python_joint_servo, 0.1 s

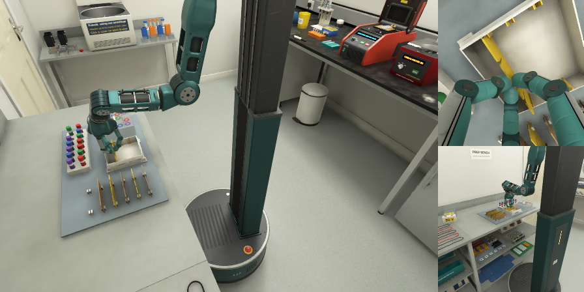R joints -7 7 92 -33 -78 -124, 451 -17 58, -5 -1 -100, -65 76 2, 0, tips 0 -7 151, 9 5 152, -6 4 152. Torso joints 837. Base. Camera 238 793 705, -19 -73 -65, -97 25 0
arm.servo_j([-0.116, 0.120, 1.598, -0.583, -1.370, -2.161])
arm.gripper.move(0.000)
arm.move_thumb(0.000, -0.007, 0.151)
arm.move_index(0.009, 0.005, 0.152)
arm.move_middle(-0.006, 0.004, 0.152)
torso.move(0.837)
base.move(0.000, 0.000, 0.000)

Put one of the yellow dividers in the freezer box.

arm.servo_j([-0.115, 0.118, 1.591, -0.584, -1.362, -2.157])
arm.move_thumb(0.000, 0.004, 0.145)
arm.move_index(-0.009, -0.006, 0.141)
arm.move_middle(0.009, -0.005, 0.142)
